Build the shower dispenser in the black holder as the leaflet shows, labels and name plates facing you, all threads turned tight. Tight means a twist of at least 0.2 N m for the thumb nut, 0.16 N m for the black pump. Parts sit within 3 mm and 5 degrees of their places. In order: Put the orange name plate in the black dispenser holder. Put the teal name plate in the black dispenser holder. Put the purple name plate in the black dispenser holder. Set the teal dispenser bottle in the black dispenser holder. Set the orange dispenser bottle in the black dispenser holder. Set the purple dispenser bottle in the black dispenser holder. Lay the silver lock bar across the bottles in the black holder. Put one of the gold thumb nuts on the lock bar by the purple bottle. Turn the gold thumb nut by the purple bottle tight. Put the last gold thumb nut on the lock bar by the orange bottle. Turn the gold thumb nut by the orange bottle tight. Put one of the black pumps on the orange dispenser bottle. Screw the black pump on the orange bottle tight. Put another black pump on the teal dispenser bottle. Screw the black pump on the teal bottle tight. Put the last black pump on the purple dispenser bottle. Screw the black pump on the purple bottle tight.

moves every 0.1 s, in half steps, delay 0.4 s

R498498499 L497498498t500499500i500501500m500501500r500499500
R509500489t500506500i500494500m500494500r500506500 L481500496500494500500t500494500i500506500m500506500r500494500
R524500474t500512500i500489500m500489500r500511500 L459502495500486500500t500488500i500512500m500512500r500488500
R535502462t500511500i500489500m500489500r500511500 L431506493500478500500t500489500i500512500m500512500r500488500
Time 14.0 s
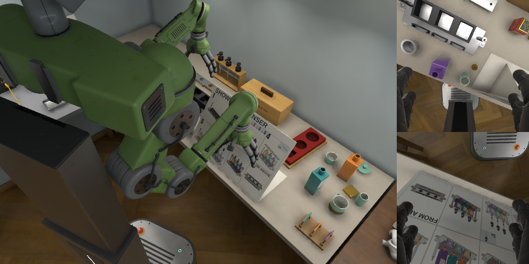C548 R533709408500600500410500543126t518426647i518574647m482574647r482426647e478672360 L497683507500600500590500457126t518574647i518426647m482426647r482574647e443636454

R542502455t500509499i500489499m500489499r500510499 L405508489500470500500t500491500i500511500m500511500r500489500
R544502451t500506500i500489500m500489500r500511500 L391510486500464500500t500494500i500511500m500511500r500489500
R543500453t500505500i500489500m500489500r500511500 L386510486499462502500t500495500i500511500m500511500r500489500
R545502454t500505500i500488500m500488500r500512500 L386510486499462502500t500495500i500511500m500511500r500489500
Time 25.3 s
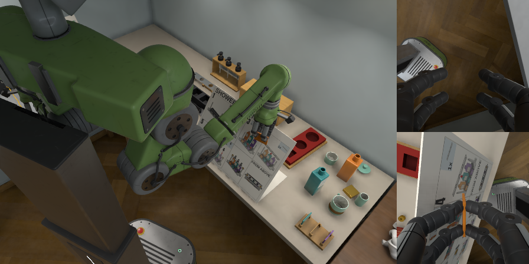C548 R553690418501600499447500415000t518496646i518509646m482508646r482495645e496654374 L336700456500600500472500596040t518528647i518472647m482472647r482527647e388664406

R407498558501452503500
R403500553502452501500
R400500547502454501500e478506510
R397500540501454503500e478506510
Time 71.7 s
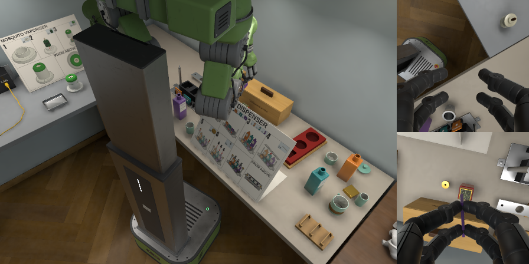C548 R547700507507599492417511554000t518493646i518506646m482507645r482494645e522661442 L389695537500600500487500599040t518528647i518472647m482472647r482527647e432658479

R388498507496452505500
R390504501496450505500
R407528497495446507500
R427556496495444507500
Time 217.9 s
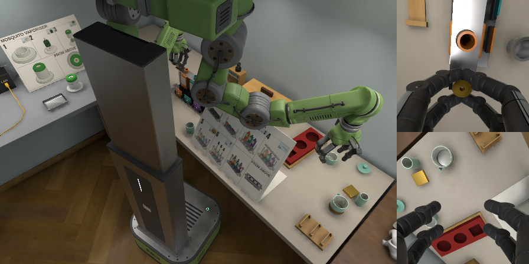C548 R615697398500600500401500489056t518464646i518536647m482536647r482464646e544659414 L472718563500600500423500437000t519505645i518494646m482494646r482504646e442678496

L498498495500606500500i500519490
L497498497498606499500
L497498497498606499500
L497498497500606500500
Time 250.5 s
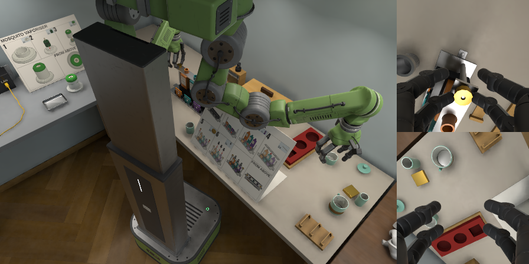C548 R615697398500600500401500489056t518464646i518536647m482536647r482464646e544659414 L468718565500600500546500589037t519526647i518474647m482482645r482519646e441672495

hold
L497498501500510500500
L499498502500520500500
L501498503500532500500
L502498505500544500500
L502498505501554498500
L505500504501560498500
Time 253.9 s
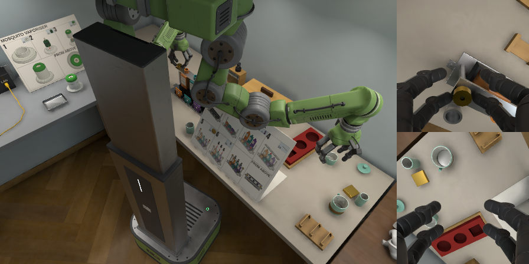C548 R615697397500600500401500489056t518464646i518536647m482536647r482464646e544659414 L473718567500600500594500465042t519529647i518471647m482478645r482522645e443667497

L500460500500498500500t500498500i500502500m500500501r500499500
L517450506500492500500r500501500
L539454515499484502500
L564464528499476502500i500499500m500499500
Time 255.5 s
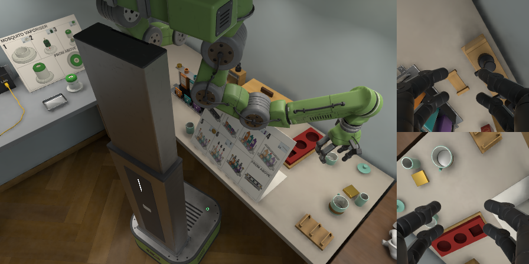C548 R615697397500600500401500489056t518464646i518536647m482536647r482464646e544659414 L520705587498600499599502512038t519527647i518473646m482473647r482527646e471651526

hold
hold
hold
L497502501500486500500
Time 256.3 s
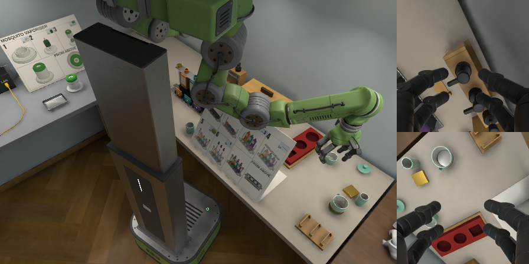C548 R615697397500600500401500489056t518464646i518536647m482536647r482464646e544659414 L528710591500600500598500521038t519527647i518473646m482473647r482527646e479644531

L496526500500462500500
L496538499500478500500
L496546499
L498542499e503502503
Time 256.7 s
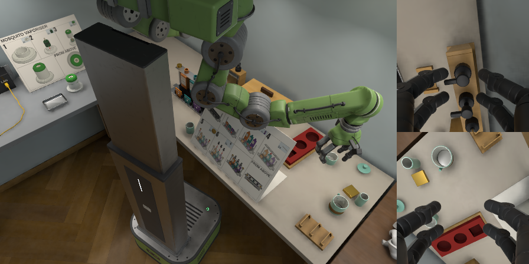C548 R615697398500600500401500489056t518464646i518536647m482536647r482464646e544659414 L528713591500600500584500554038t519527647i518473646m482473647r482527646e479645531

L498532499
L496518499
hold
hold
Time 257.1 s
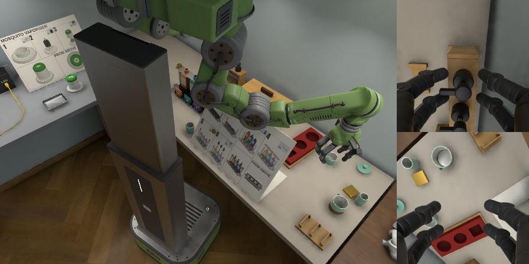C548 R615697397500600500401500489056t518464646i518536647m482536647r482464646e544659414 L528721591500600500576500565038t519527647i518473646m482473647r482527646e479645532

hold
hold
Lt500495500i500505500m500505500r500496500
hold
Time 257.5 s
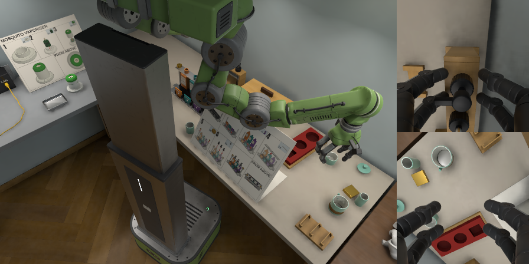C548 R615697398500600500401500489056t518464646i518536647m482536647r482464646e544659414 L528725591500600500576500565038t519527647i518473646m482473647r482527646e480645533

Lt500495500m500505500r500496500
Lt500495500i500505500m500505500r500496500
Lt500495500i500505500m500505500r500496500
Lt500495500m500505500r500496500
Lt500495500i500505500m500505500r500496500
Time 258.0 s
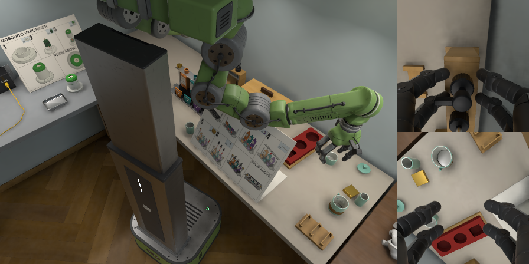C548 R615697398500600500401500489056t518464646i518536647m482536647r482464646e544659414 L528725591500600500576500565032t519523647i518476646m482476647r482525646e480645533

Lt500495500i500505500m500505500r500496500
Lt500495500i500505500m500506500r500496500
Lt500495500i500505500m500506500r500496500
Lt500495500i500505500m500501499r500496500
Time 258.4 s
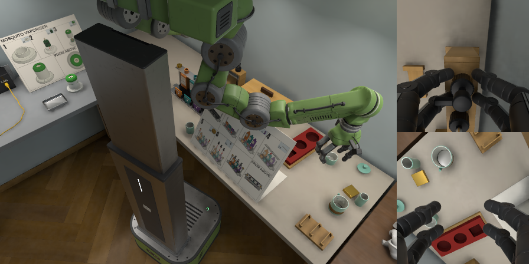C548 R615697397500600500401500489056t518464646i518536647m482536647r482464646e544659414 L528725591500600500576500565020t519518647i518481646m482482647r482520646e480645533

Lt499500500i500505500m500500499r500496500
Li500505500r500501500
Lt500497498i500503498m500505498r500498499
Lt500492497i500507497m500511497r500493497
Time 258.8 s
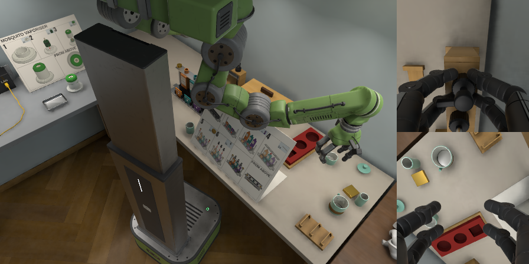C548 R615697397500600500401500489056t518464646i518536647m482536647r482464646e544659414 L528725591500600500576500565010t519512647i518486647m482487647r482516646e480645533

Lt500488496i500510495m500514495r500487495
Lt500489496i500511495m500514495r500486495
Li500511495
Lt499492497r500489496
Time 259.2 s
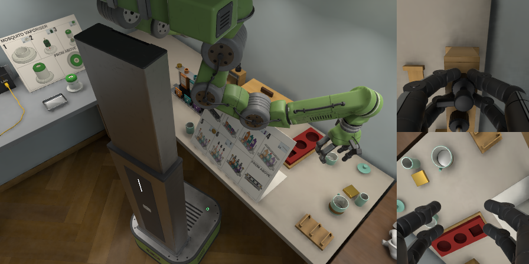C548 R615697397500600500401500489056t518464646i518536647m482536647r482464646e544659414 L528725591500600500576500565007t518512647i518490647m482486647r482516647e480645533

hold
Lm500511495
L497486497
L497464497
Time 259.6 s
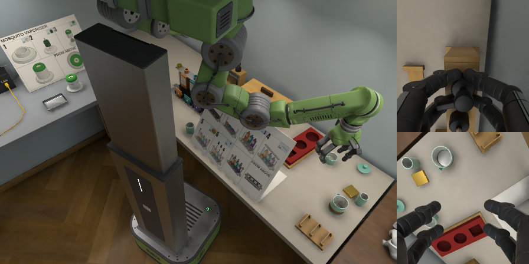C548 R615697398500600500401500489056t518464646i518536647m482536647r482464646e544659414 L528725591500600500576500565001t519508646i518491646m482489646r482512645e480645533

L496446499t499494497i500509496m500509497r500492497
L496436499t499495497i500508496m500508497r500493497
L494432498t499494497i500509496m500509497r500492497
L496432499t499493497i500511496m500511496r500490496
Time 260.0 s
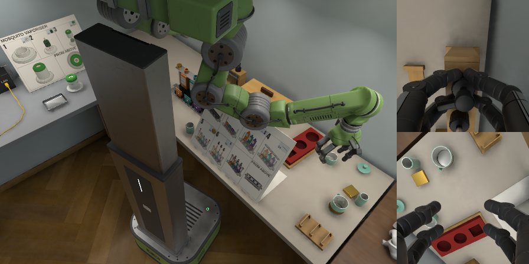C548 R615697398500600500401500489056t518464646i518536647m482536647r482464646e544659414 L528724591500600500576500565001t519508646i518491646m482490646r482512646e480646532

L493432495i500511495m500511495
L488432491
L469440475
L442452455m500510496r500489496
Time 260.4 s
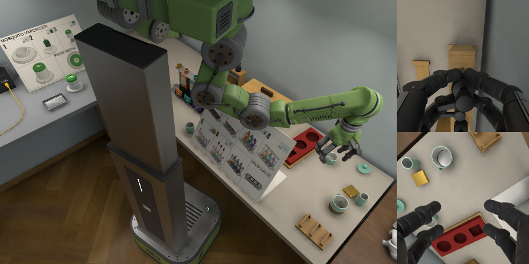C548 R615697397500600500401500489056t518464646i518536647m482536647r482464646e544659414 L528711591501600500576499565001t519508646i518491646m482490646r482512646e478646531

L421466436t499492496m500511495
L413474431499498502500
L411482430
L413484431
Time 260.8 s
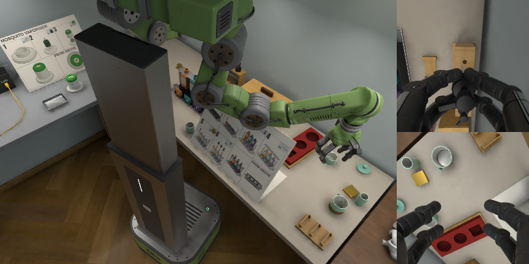C548 R615697398500600500401500489056t518464646i518536647m482536647r482464646e544659414 L526697589501600501576499565001t520508646i518492645m482490646r482512646e476646529

L413486431
L413486431
L415486431
L420486435497498503500
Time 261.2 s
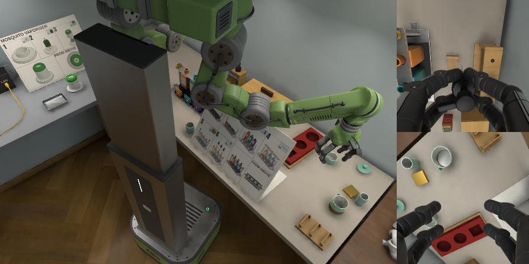C548 R615697397500600500401500489056t518464646i518536647m482536647r482464646e544659414 L509691575501600502575498566000t520508646i518492645m482490646r482512646e464654516

Re500502500 L436496448e455478443
L458510469e473492464
L478516485
hold
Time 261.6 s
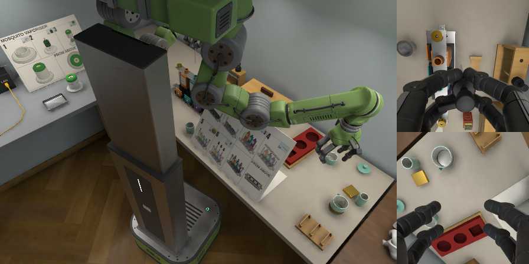C548 R615697398500600500401500489056t518464646i518536647m482536647r482464646e544659414 L491687560501600502575498566000t520508646i518492645m482491646r482512646e450654500

L497502501497500501500
hold
hold
L498502499500518500500
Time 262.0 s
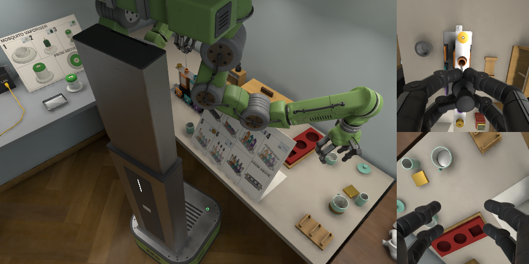C548 R615697397500600500401500489056t518464646i518536647m482536647r482464646e544660414 L482688552500600501575499566000t520508646i518492645m482491646r482512646e443653491

L499510502500534500500
L499526502500534500500
L499540502500524500500
L498554499500512500500e495528492
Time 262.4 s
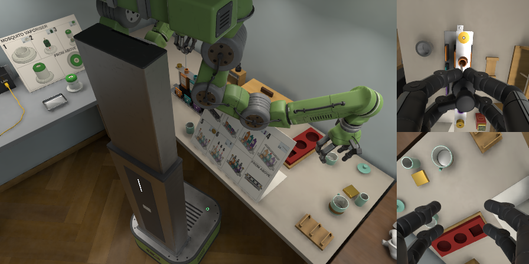C548 R615697398500600500401500489056t518464646i518536647m482536647r482464646e544660414 L482689552500600500575500567000t520508646i518492645m482491646r482512646e443653491

L496560499501504498500e492526488
L493564497
L493560497
L495552496
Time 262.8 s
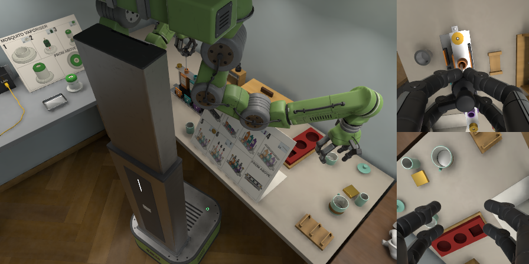C548 R615697397500600500401500489056t518464646i518536647m482536647r482464646e544660414 L482694553499600500587501549000t520508646i518492645m482491646r482512646e443655491

L497540497
L496522499
hold
L498500499
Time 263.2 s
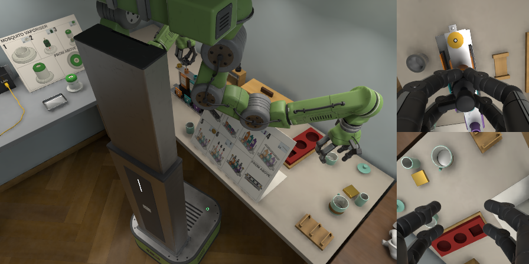C548 R615697398500600500401500489056t518464646i518536647m482536647r482464646e544660414 L482707552500600500588500547000t520508646i518492645m482491646r482512646e442662489

hold
hold
L498502499
L498504499
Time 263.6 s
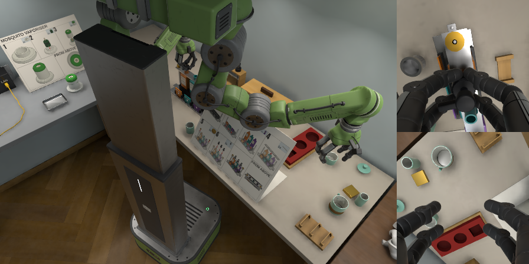C548 R615697398500600500401500489056t518464646i518536647m482536647r482464646e544660414 L482713552500600500588500547000t520508646i518492645m482491646r482512646e441664488

L498504499
L498504499
L498506499
L496506499
L496506499
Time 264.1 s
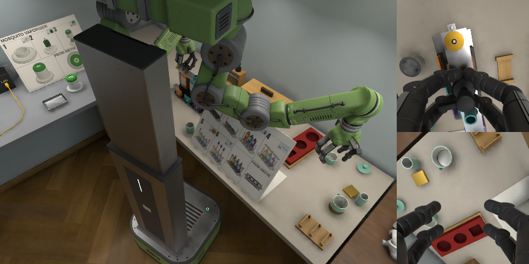C548 R615697398500600500401500489056t518464646i518536647m482536647r482464646e544660414 L482714552500600500588500547000t520508646i518492645m482491646r482512646e441665488

hold
hold
L496500499
L496494499
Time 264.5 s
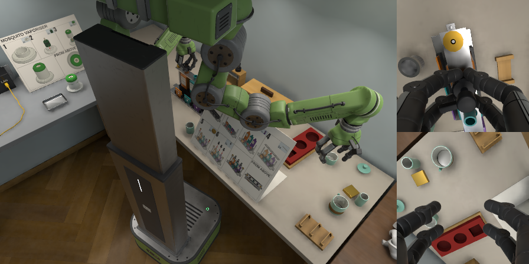C548 R615697397500600500401500489056t518464646i518536647m482536647r482464646e544660414 L482714552500600500588500547000t520508646i518492645m482491645r482513646e441665488

hold
L496494500
hold
L496500499
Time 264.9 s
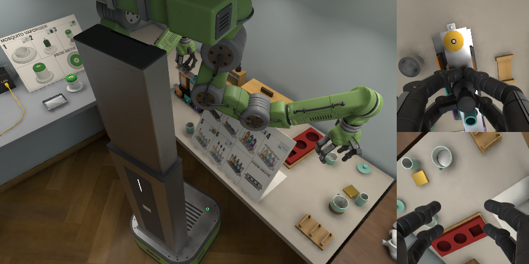C548 R615697397500600500401500489056t518464646i518536647m482536647r482464646e544660414 L482714552500600500588500547000t520508646i518492645m482491645r482512646e441665488

L498502499
L498504499
L498506499
L498508499
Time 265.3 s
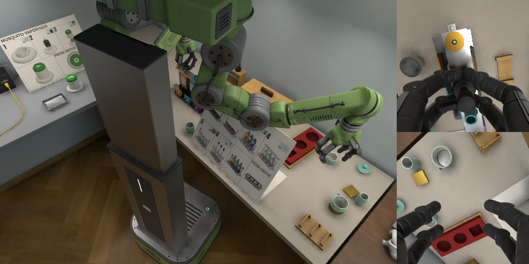C548 R615697397500600500401500489056t518464646i518536647m482536647r482464646e544660414 L481713552500600500588500547000t520508646i518492645m482491645r482512646e441665488

hold
hold
hold
L496502499
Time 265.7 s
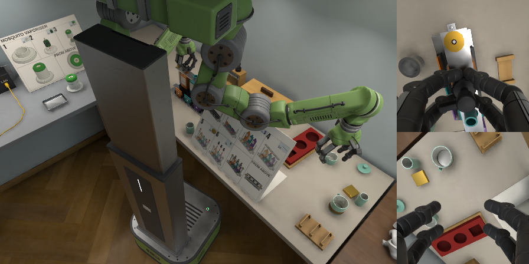C548 R615697398500600500401500489056t518464646i518536647m482536647r482464646e544660414 L482715552500600500588500547000t520508646i518492645m482491645r482512646e441665488

L498506499
hold
hold
L496502499
hold
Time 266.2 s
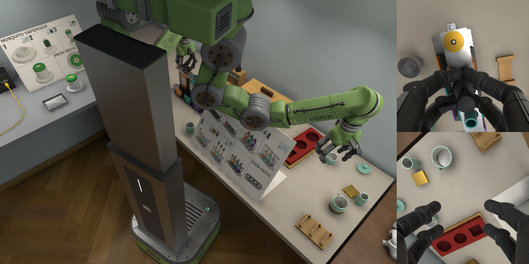C548 R615697397500600500401500489056t518464646i518536647m482536647r482464646e544660414 L482715552500600500588500547000t520508646i518492645m482491645r482512646e441665488

L496502499500504500500
L496502499500518500500
L497502501498536499500
L497502501498562499500
L496502499500586500500
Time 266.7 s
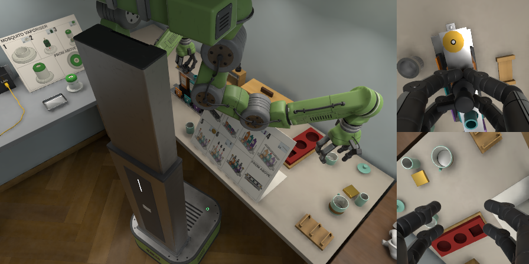C548 R615697397500600500401500489056t518464646i518536647m482536647r482464646e544660414 L482716552500600500588500547000t520507645i518492645m482491645r482512646e441666488

L496500499500596500500
L496500499500600500500
L498500499500600500500
L498500499500598500500
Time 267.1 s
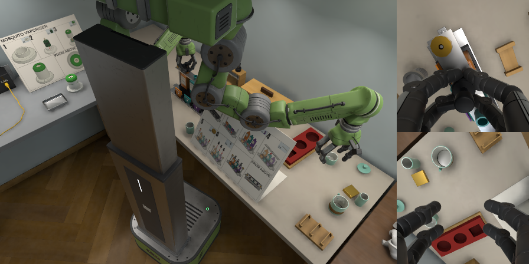C548 R615697397500600500401500489056t518464646i518536647m482536647r482464646e544660414 L482716552500600500599500514000t520507645i518492645m482491645r482512646e441665488

L498500499500598500500
L496500499500592500500
L497500497500558500500
hold
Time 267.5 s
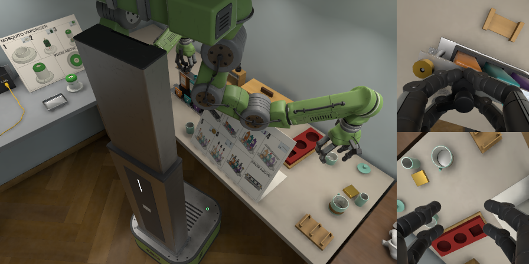C548 R615697398500600500401500489056t518464646i518536647m482536647r482464646e544660414 L482716552500600500583500444000t520507645i518492645m482490645r482512646e441661488

hold
L496500499500500500500
hold
Li500510496
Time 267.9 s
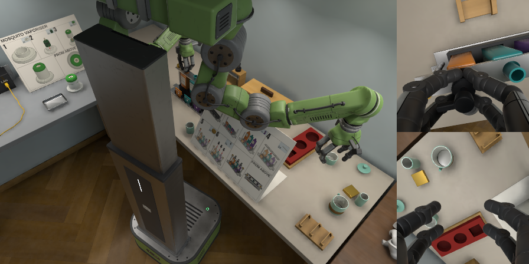C548 R615697398500600500401500489056t518464646i518536647m482536647r482464646e544660414 L482716552500600500544500410000t520507645i518492645m482491645r482512646e440659487

Lt499499499i500504498m500504498r500496498
Lt499511501i500491501m500492500r500506500
Lt499518501i500483501m500484501r500514501
Lt499519501i500481501m500483501r500515501
Li500485501m500486501
Lt500504500i500494500m500494500r500505500
Li500499500m500499500r500501500
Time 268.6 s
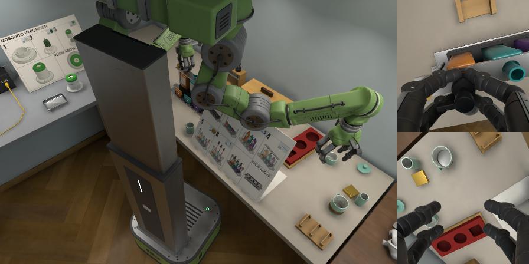C548 R615697398500600500401500489056t518464646i518536647m482536647r482464646e544660414 L482716552500600500544500410008t519512646i518488645m482487645r482514645e440659487

hold
L497498501500502500500
hold
L498498499500482500500
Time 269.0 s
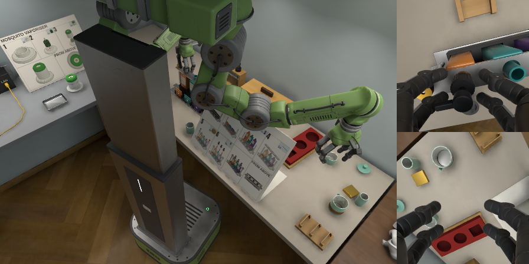C548 R615697398500600500401500489056t518464646i518536647m482536647r482464646e544660414 L482716552500600500543500410039t519528646i518472646m482472646r482527647e440659487

L498500499500454500500
L498500499501426498500
L496500499500406500500
L496498499500396500500
L498498499500394500500
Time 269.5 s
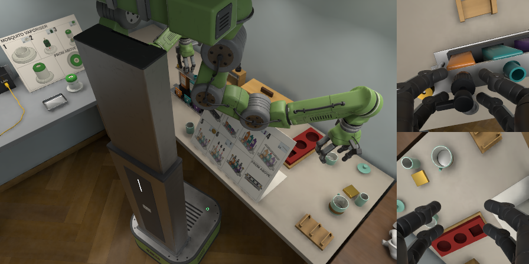C548 R615697398500600500401500489056t518464646i518536647m482536647r482464646e544660414 L482716552500600500547500412039t519527646i518473646m482473646r482527647e441659488

L498500499500394500500
L496500499500394500500
L498498499500394500500
L498500499500394500500
